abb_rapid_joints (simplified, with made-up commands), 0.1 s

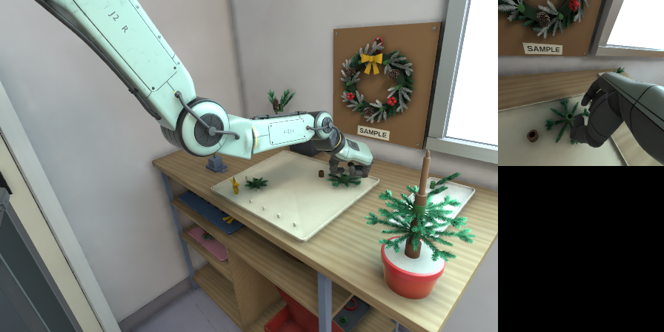R joints -6 20 59 -12 -38 52, 735 79 49, 19 32 -93, 85 -52 0, 14, tips 22 33 129, 23 80 131, 8 53 90, -13 48 80. Torso joints 833. Camera 73 -480 521, 44 78 -44, 84 -54 -12
MoveAbsJ [-6.2,19.7,59.3,-12.2,-38.2,52.0], v10, fine, tool0;
g_MoveTo 14.4;
Set_thumb [22.4,32.9,128.8];
Set_index [23.2,80.2,130.7];
Set_middle [8.1,52.6,89.5];
Set_ring [-13.2,48.0,79.6];
Set_torso [832.6];

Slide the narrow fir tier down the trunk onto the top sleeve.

MoveAbsJ [-6.4,20.0,58.4,-12.7,-37.6,52.7], v40, fine, tool0;
g_MoveTo 15.1;
Set_thumb [22.5,32.0,128.8];
Set_index [23.3,80.4,130.2];
Set_middle [8.2,52.6,89.7];
